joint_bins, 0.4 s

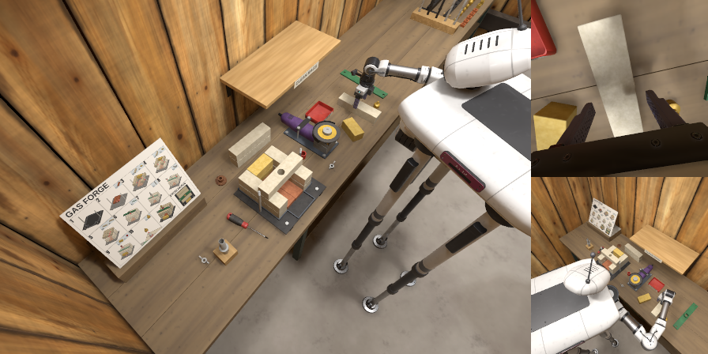R joints 79 91 -94 117 -91 86 19, 649 -149 70, 0 0 -100, 34 -94 0, 80. Torso joints 654. Base. Camera -152 871 1252, 47 -26 -85, -50 -86 -1

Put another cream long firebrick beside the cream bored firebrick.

129 124 121 128 121 123 128 185 128 128 128 128
